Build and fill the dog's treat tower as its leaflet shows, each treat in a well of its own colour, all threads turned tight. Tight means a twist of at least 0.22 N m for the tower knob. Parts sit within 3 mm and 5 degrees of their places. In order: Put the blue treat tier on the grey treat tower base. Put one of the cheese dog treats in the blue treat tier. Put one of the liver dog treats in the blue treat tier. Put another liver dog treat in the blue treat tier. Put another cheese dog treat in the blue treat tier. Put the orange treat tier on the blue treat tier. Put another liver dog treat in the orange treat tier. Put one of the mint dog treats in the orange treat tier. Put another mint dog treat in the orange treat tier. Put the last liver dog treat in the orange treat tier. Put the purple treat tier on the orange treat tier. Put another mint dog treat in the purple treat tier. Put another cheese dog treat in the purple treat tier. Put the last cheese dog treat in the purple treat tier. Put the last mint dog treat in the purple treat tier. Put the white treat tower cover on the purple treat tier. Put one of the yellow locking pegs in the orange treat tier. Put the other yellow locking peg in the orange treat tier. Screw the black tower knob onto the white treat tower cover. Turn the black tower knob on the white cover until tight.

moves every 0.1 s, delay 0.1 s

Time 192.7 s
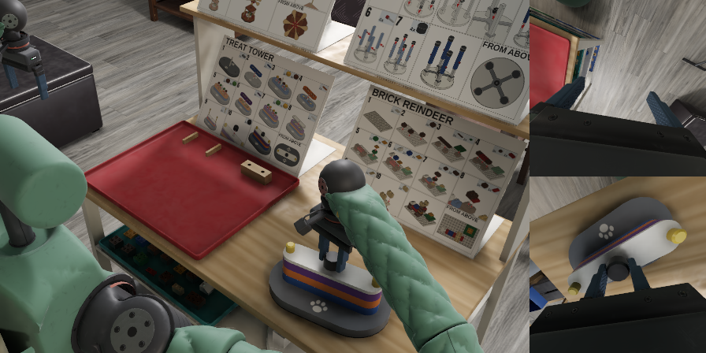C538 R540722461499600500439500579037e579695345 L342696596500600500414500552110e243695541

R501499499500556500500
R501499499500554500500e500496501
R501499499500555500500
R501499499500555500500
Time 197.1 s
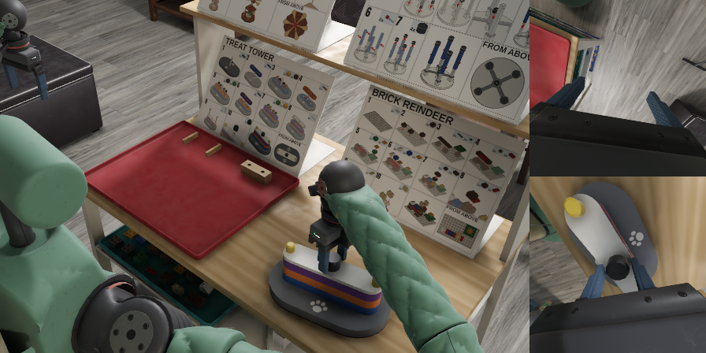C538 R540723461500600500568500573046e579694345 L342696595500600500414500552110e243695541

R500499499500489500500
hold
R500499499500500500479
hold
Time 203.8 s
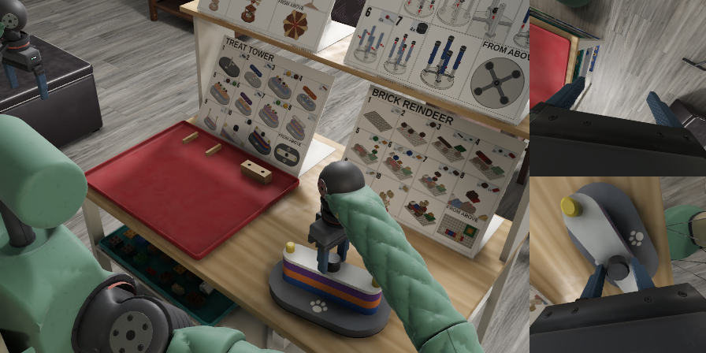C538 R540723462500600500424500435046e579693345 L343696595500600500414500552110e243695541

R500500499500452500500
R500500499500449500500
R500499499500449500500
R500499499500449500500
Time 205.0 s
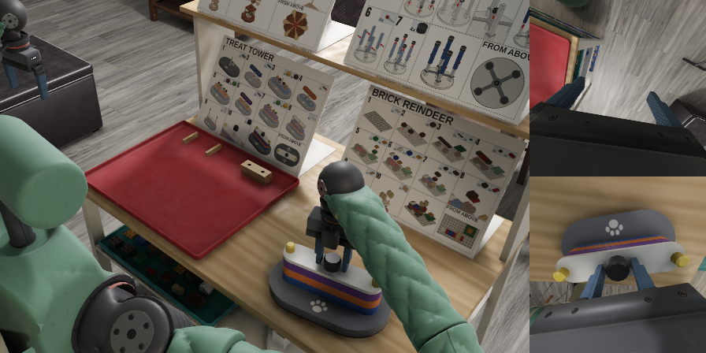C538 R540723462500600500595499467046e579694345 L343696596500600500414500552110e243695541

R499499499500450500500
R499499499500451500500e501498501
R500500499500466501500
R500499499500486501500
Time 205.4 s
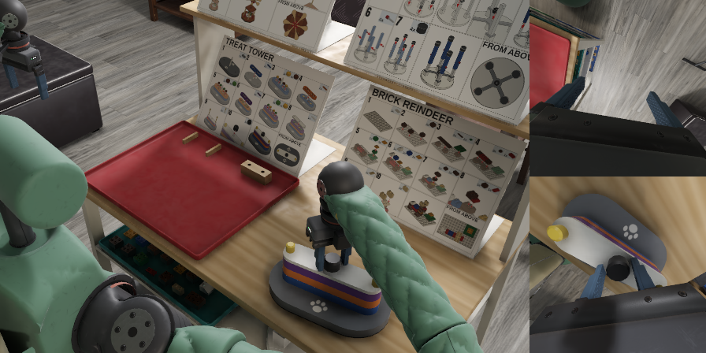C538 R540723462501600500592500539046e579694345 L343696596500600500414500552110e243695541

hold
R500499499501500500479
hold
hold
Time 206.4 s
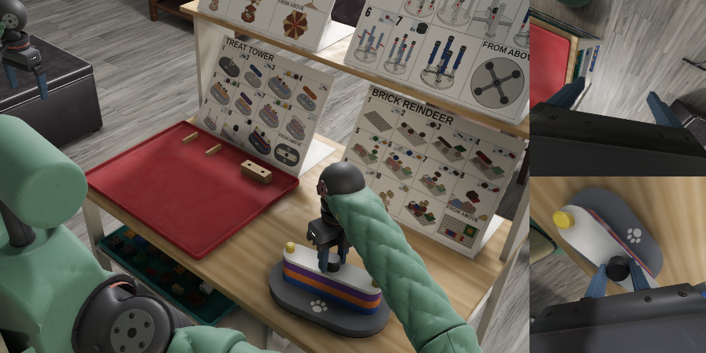C538 R540724462500600501588500547037e579695344 L343696596500600500414500552110e243695541

R500499499500514500500
R500499499500514500500
R500499499500514500500
R500499499500514500500
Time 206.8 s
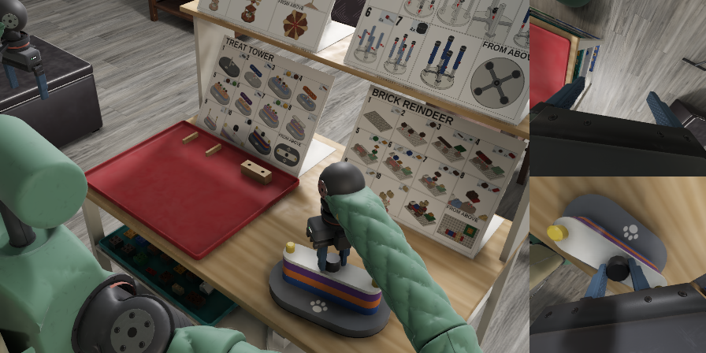C538 R540724462500600501596500528037e579695344 L343696596500600500414500552110e243695541

R500499499500514500500
R500499499500515500500
R500499499500514500500
R500499499500514500500
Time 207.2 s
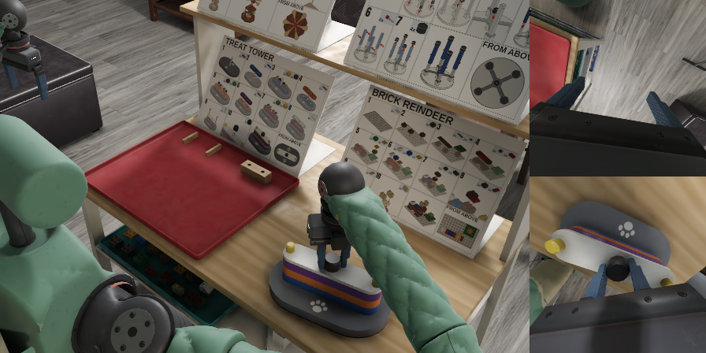C538 R540724462500600501600500507037e579695344 L343696596500600500414500552110e243695541

R500499499500514500500
R500499499499514500500
R500499499499514500500
R500499499500514500500
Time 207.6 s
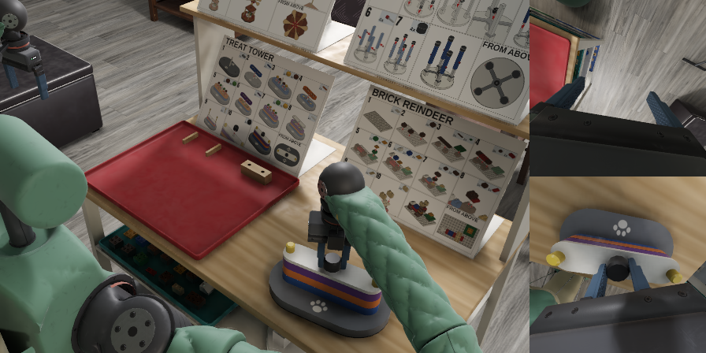C538 R540724462500600500599500487037e579695345 L343696596500600500414500552110e243695541

R500499499500515500500
R500499499500514500500e500495502
R500499499500514500500
R500499499500514500500
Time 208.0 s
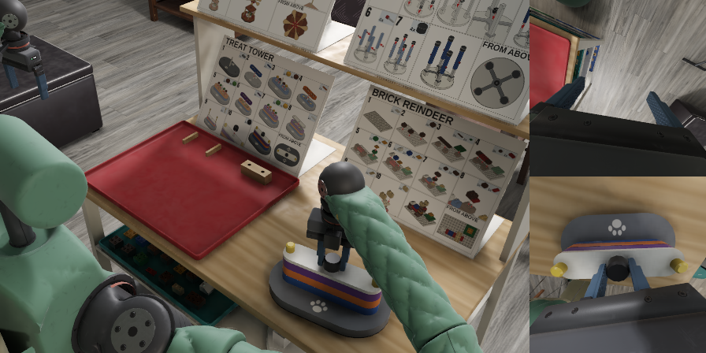C538 R540724462500600500594500466037e579694345 L343696596500600500414500552110e243695541

R500499499500514500500
R500499499500514500500
R500499499500514500500
R500499499500514500500
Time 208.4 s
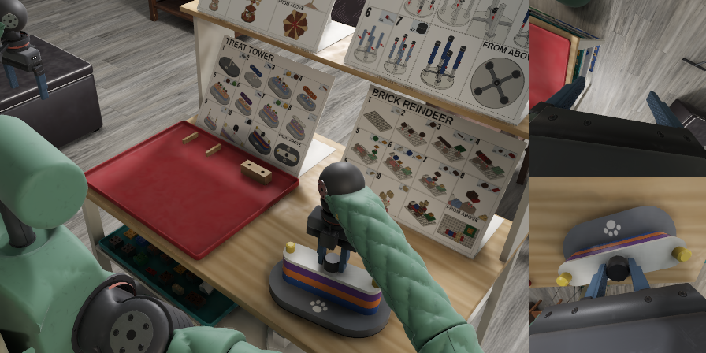C538 R540724462500600500585500447037e579694345 L343696596500600500414500552110e243695541

R500499499500514500500
R500499499500514500500
R500499499500514500500
R500499499500514500500
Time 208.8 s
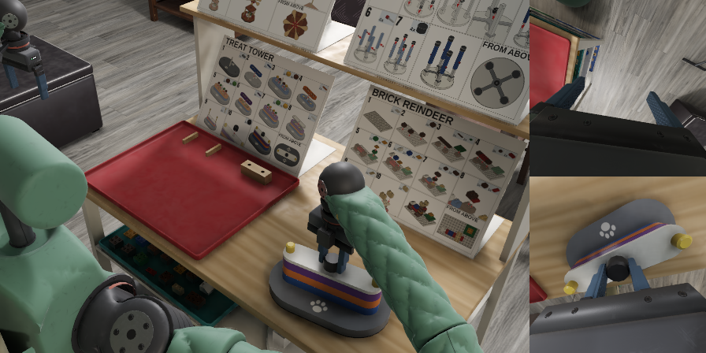C538 R540724462500600500572500431037e579694345 L343696596500600500414500552110e243695541

R500499499500514500500
R500499499500514500500
R500499499500514500500
R500499499500514500500
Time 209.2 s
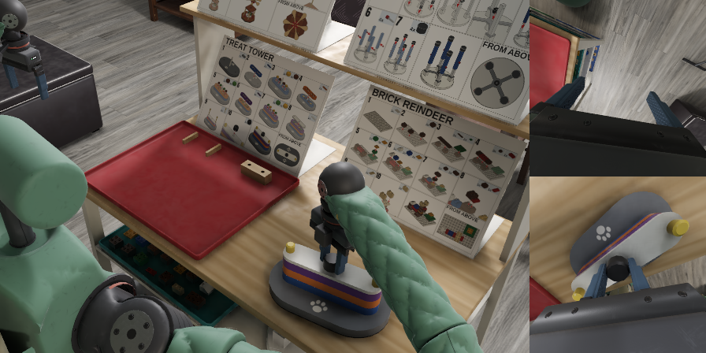C538 R540724462500600500556500417037e579694345 L343696596500600500414500552110e243695541

R500499499500514500500
R500500499500515500500
R500500499500515500500
R500500499500514500500
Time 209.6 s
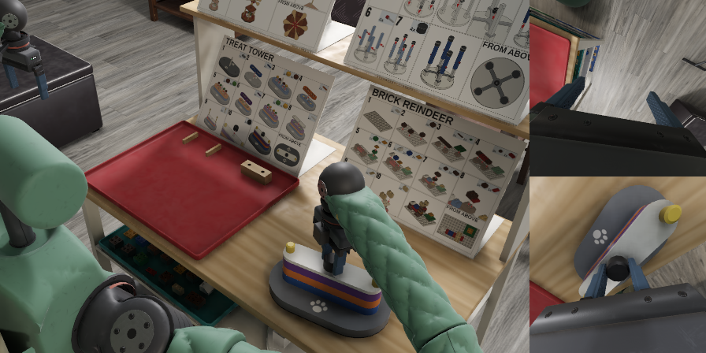C538 R540724462500600500538500407037e579694345 L343696596500600500414500552110e243695541

R500500499500514500500
R500500499500514500500
R500500499500514500500
R499500499500514500500
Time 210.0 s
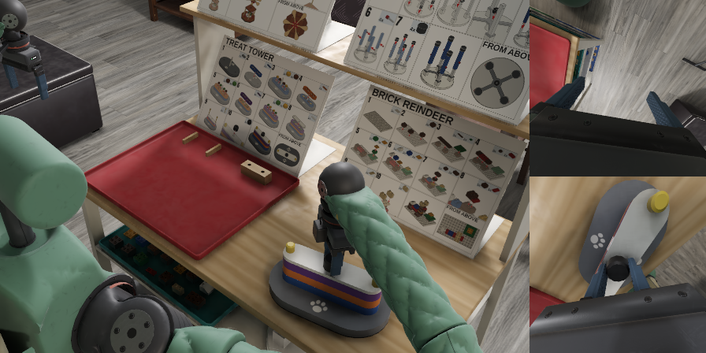C538 R540724462500600500518500402037e579695345 L343696596500600500414500552110e243695541

R499500499500514500500
R499500499500514500500
R499500499500514500500e500495504
R500500499500514500500
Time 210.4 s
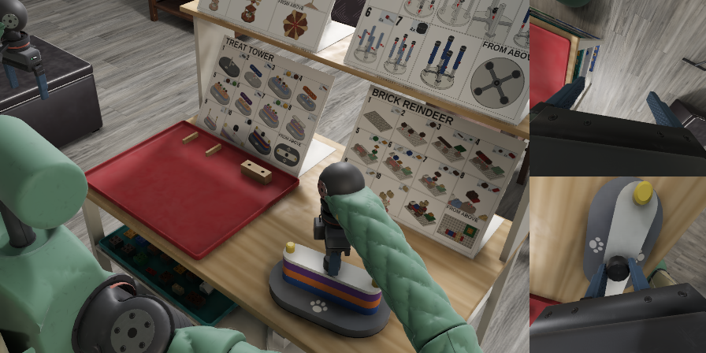C538 R540724462500600500497500400037e579695345 L343696596500600500414500552110e243695541

R500500499500514500500
R500500499500514500500
R499500499500514500500
R499500499500514500500
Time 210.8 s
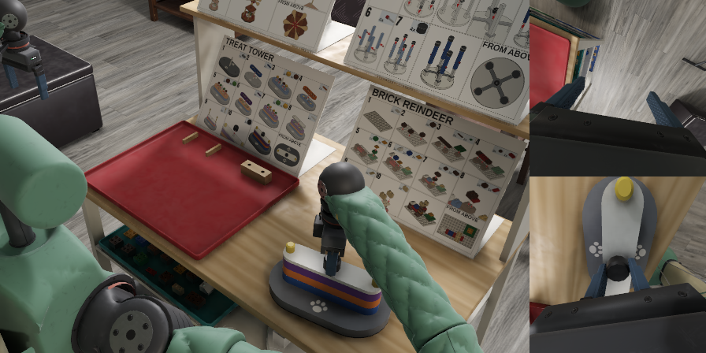C538 R540724462500600500476500403037e579694344 L343696596500600500414500552110e243695541

R499500499500514500500
R499500499500514500500
R499500499500513500500
R499500499500508500500
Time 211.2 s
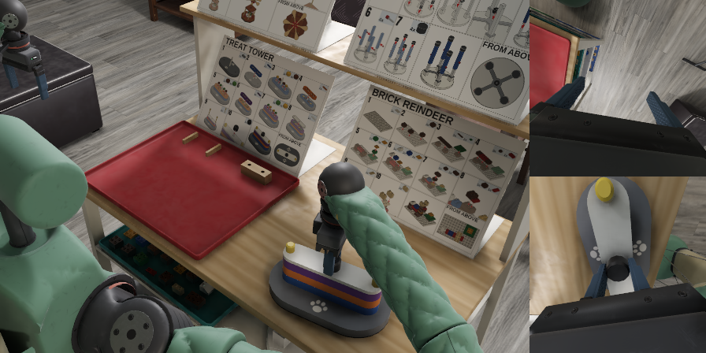C538 R540724462500600500456500410037e579694345 L343696596500600500414500552110e243695541

hold
hold
R499500499500505500500
R499500499500510500500
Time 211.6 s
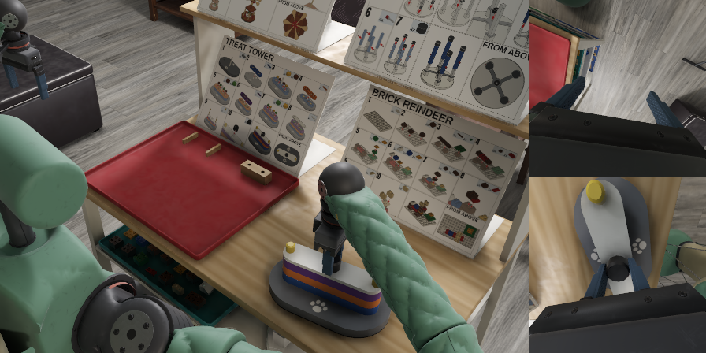C538 R540724462500600500450500413037e579694345 L343696596500600500414500552110e243695541

R499500499500511500500
R499500499500511500500
R499500499500512500500
R499500499500512500500
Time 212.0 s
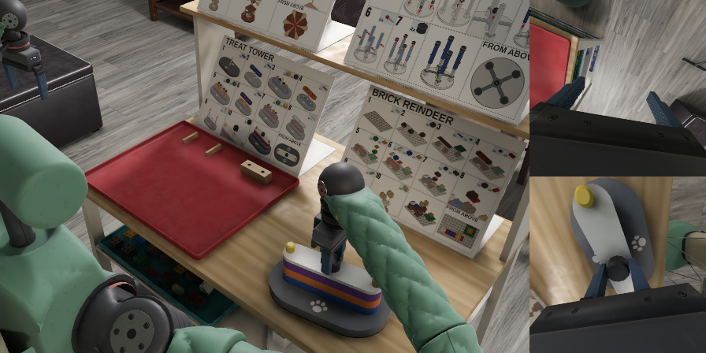C538 R540724462500600500437500422037e579694345 L343696596500600500414500552110e243695541

R499500499500512500500
R500500499500511500500
hold
R500500499500502500500
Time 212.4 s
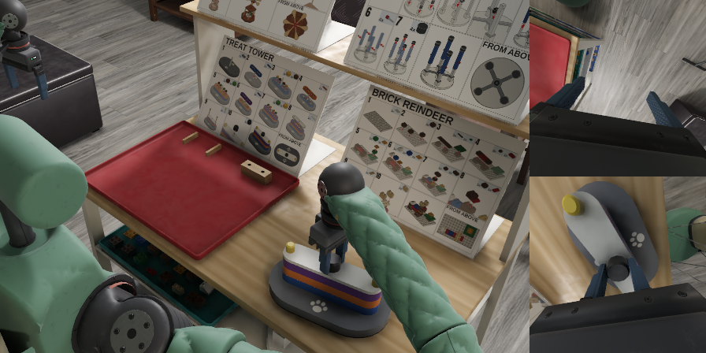C538 R540724462500600500425500434037e579694345 L343696596500600500414500552110e243695541

hold
hold
R499500499500500500510
R499500499500500500509
hold
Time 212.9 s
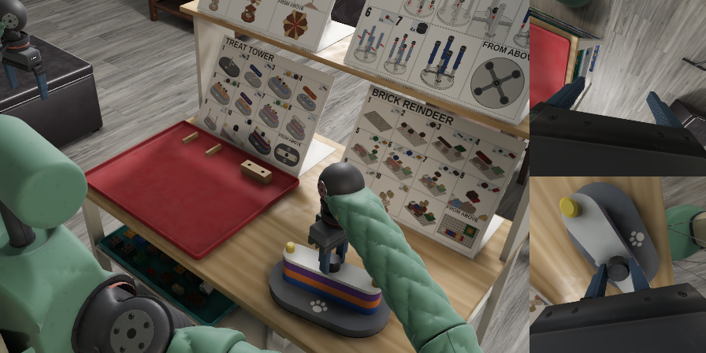C538 R540724462500600500423500436037e579694345 L343696596500600500414500552110e243695541

hold
R500499499500489500500
R500499499500469500500
R500499499500455500500e500495503
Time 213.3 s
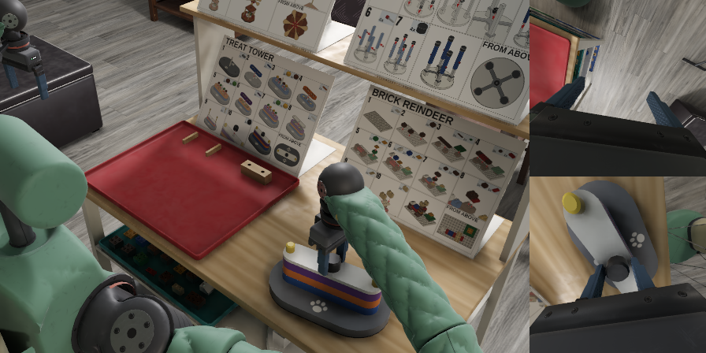C538 R540724462500600500432500427046e579694345 L343696596500600500414500552110e243695541

R500498499500450500500
R500498499500449500500
R500500499500450500500
R500499499500451500500
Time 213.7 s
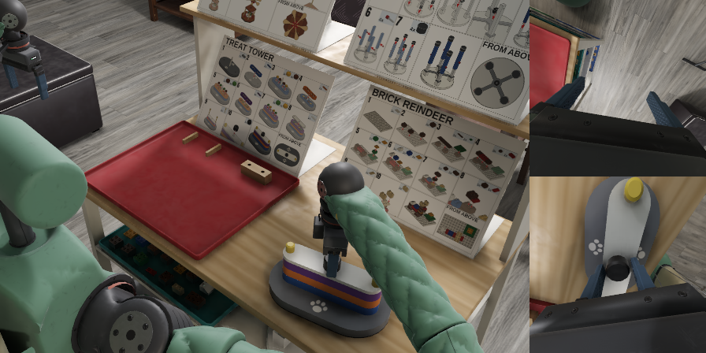C538 R540724462500600500498500400046e579694345 L343696596500600500414500552110e243695541

R500499499500451500500
R500499499500450500500
R500499499500449500500
R500499499501450500500
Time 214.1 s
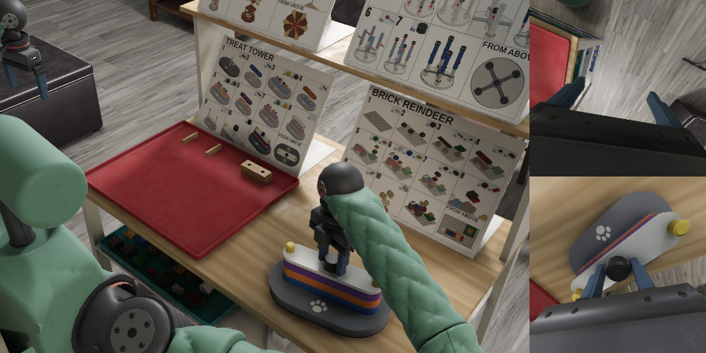C538 R540724462500600499566499425046e579694345 L343696596500600500414500552110e243695541

R500499499501450500500e499496500
R500499498500450500500
R500498499500449500500
R500500499500449500500
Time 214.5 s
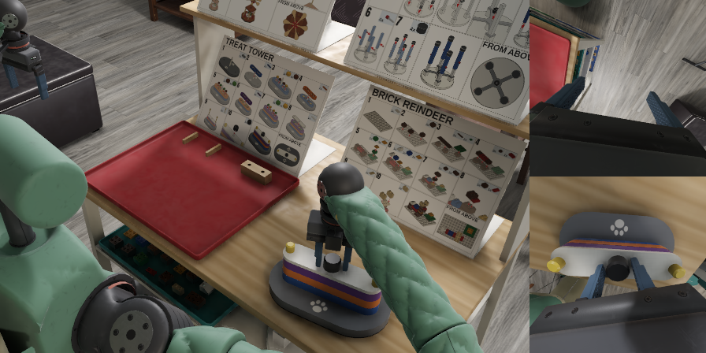C538 R540724462500600500599500489046e579694344 L343696595500600500414500552110e243695541

R500500499500450500500
R500499499500461500500
R500499499500480500500
hold
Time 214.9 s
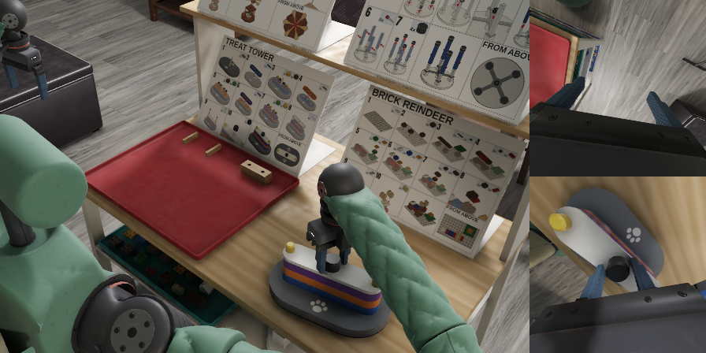C538 R540724462500600500587500549046e579695345 L343696596500600500414500552110e243695541

hold
R500499499500501500479
hold
hold
hold
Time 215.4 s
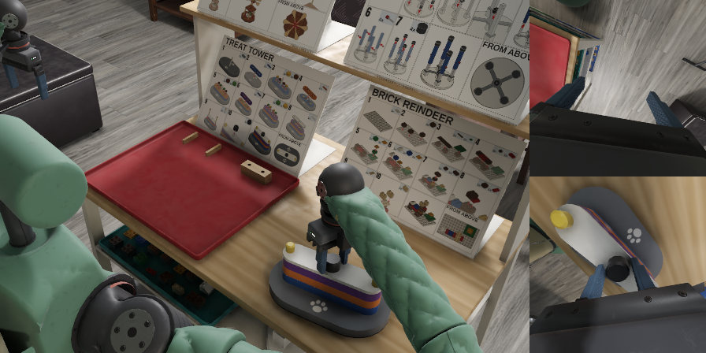C538 R540724462500600500587500550046e579695345 L343696596500600500414500552110e243695541

hold
hold
hold
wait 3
R500499499500506500500
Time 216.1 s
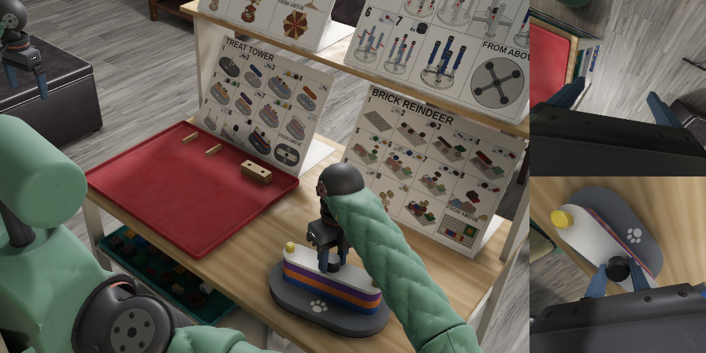C538 R540724462500600500587500550037e579695345 L343696596500600500414500552110e243695541

R500499499500511500500
R500499499500514500500
R500499499500515500500
R500499499500515500500
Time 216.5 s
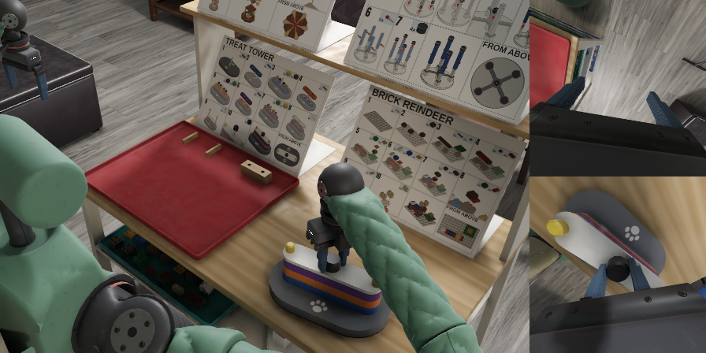C538 R540724462500600500593500536037e579695345 L343696596500600500414500552110e243695541

R500499499500514500500
R500499499500511500500
R500499499500496500500
hold
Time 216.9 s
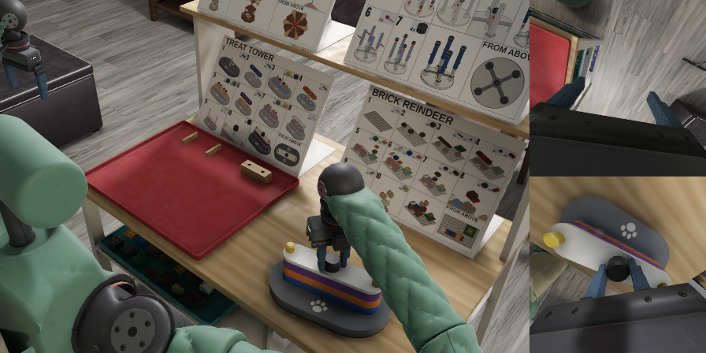C538 R540724462500600500598500521037e579695345 L343696596500600500414500552110e243695541

hold
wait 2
R500499499500502500500
R500499499500505500500
R500499499500505500500
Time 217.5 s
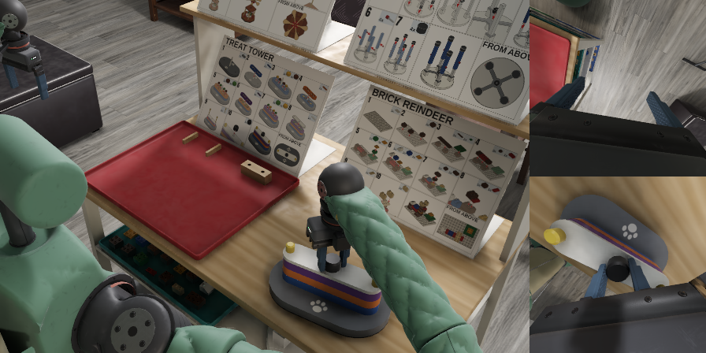C538 R540724462500600500597500525037e579695345 L343696596500600500414500552110e243695541

R500499499500503500500
hold
hold
R500499499500501500515
hold
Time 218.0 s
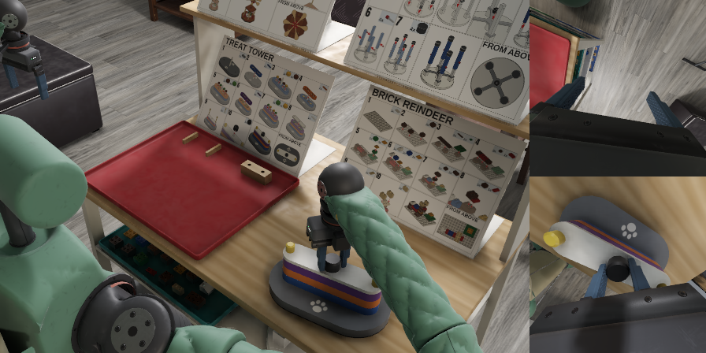C538 R540724462500600500597500522037e579695345 L343696596500600500414500552110e243695541

hold
hold
R500492499
R500481499
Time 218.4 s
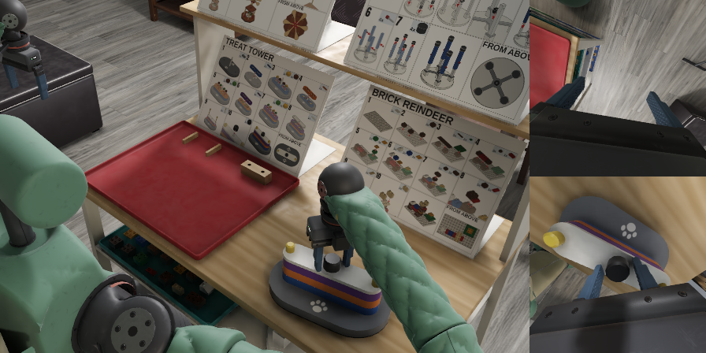C538 R540724462500600500598500522052e579695345 L343696596500600500414500552110e243695541

R499467495
R499455488
R498452476
R498462461
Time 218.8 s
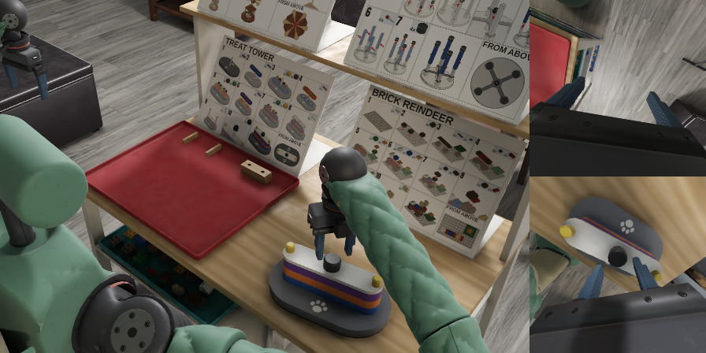C538 R540712460500600500598500521052e580692346 L343696596500600500414500552110e243695541

R498476460
R499489474
R500497487
R500499492
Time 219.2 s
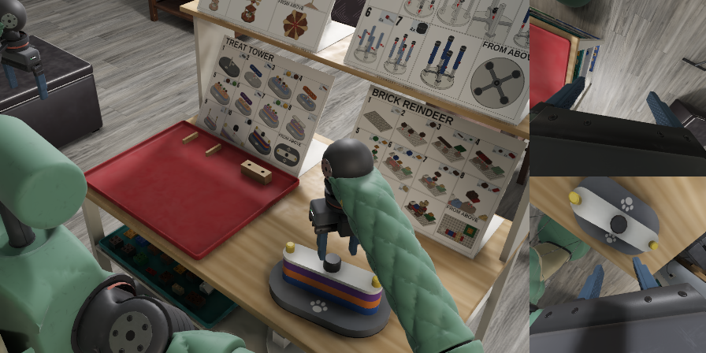C538 R539700446500600500598500522052e576696337 L342695595500600500414500551110e243695541

R499499492
R499498491
R500498491
R500497491
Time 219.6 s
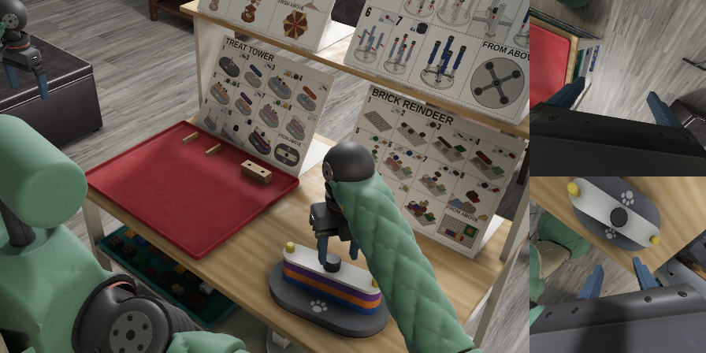C538 R539700443500600500598500522052e575698335 L343696596500600500414500552110e243695541

R499498492
R499498492
R500498492
R500498491
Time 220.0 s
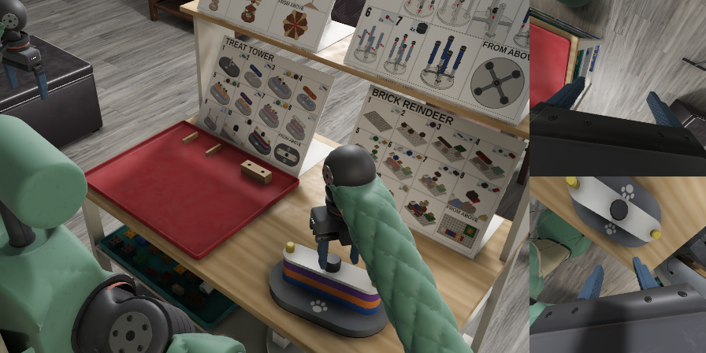C538 R539700440500600500598500521052e574699332 L343696596500600500414500552110e243695541

R499498491
R499498492
R499498492e496499494 Le503499502
R499497490e494498490
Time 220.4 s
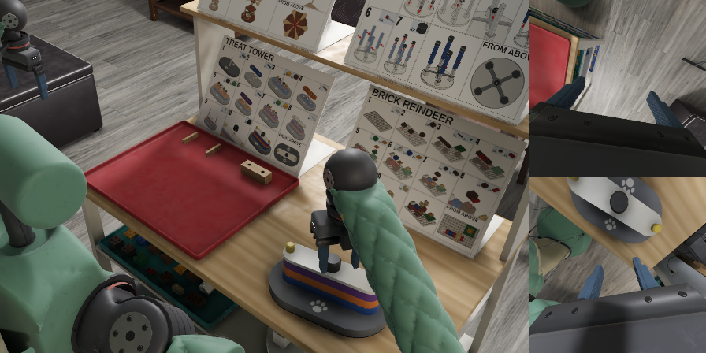C538 R539699437500600500598500521052e572701330 L343696595500600500414500552110e243695541

R499497487e492498487 Le502498501
R499497486e492498487 Le502499502
R499497487e492499489
Re496499495
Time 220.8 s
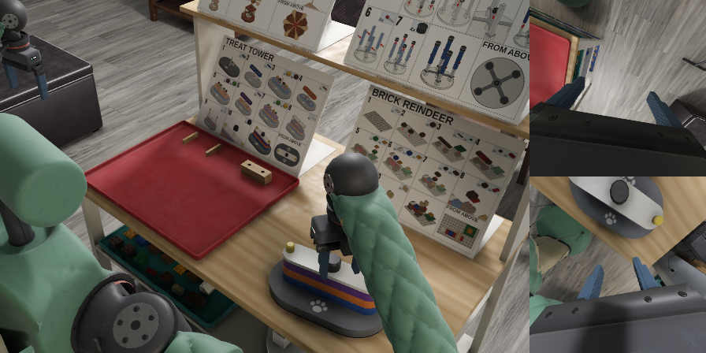C538 R539698432500600500598500521052e569700324 L343696595500600500414500552110e243695541

hold
hold
R500499499
hold
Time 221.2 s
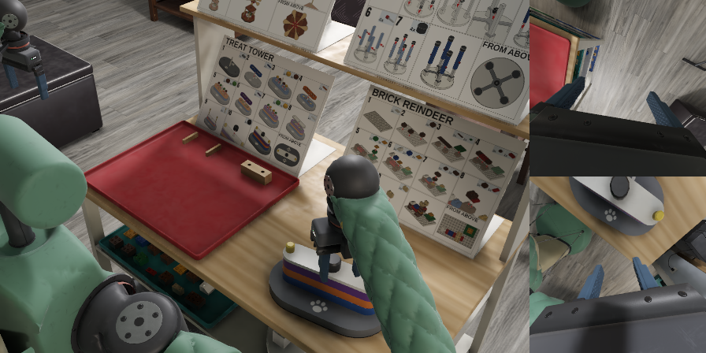C538 R539698431500600500598500521052e568700323 L343696596500600500414500552110e243695542

hold
hold
R500499498
hold
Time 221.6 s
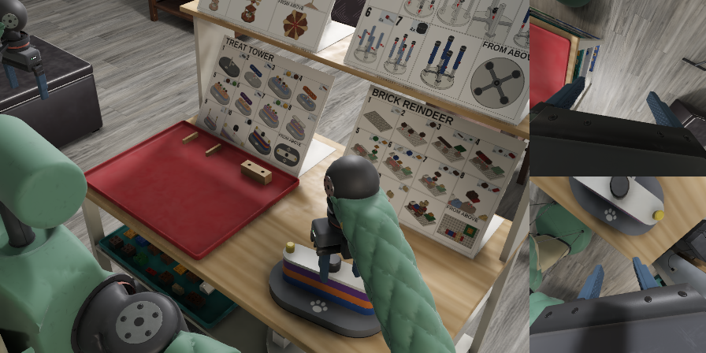C538 R539698430500600500598500521052e568700322 L343696595500600500414500552110e243695542

hold
R499499499
hold
hold
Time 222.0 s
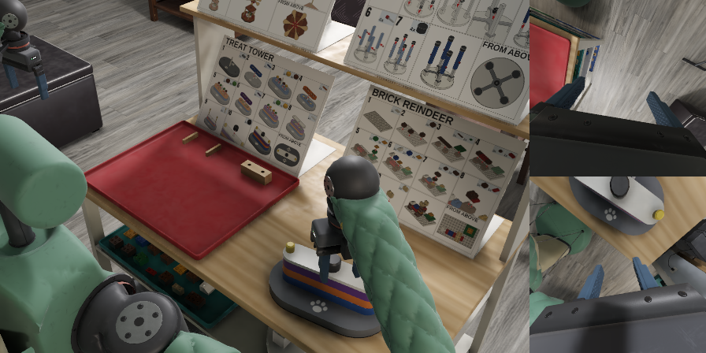C538 R539698430500600500598500521052e567700322 L343696595500600500414500552110e243695542

hold
hold
hold
hold
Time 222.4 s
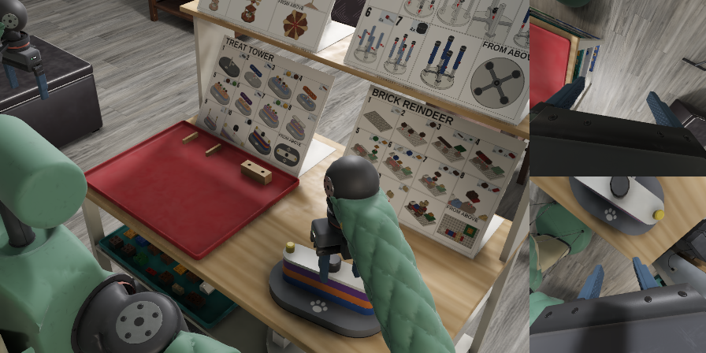C538 R539698430500600500598500521052e567700322 L343696596500600500414500552110e243695542

done
